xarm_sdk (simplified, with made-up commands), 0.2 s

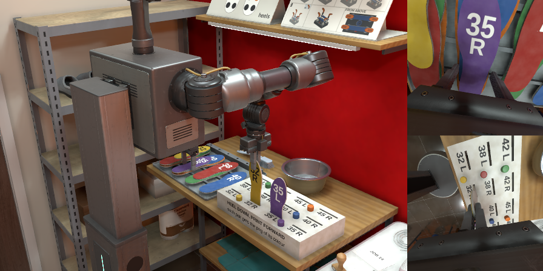R 407 -124 970, 0 1 -100, 100 -8 0, 4. L 477 366 778, 0 0 -100, -13 -99 0, 72. Base. Camera -682 -1155 1722, 59 71 -39, 76 -65 -4
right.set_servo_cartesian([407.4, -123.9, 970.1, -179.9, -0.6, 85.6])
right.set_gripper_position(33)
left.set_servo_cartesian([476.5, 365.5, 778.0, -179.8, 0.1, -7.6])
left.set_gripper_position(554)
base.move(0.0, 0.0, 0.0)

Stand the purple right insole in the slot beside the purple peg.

right.set_servo_cartesian([407.7, -123.8, 965.1, -179.9, -0.6, 85.7])
right.set_gripper_position(2)
left.set_servo_cartesian([476.6, 365.6, 778.2, -179.7, 0.1, -7.6])
left.set_gripper_position(407)
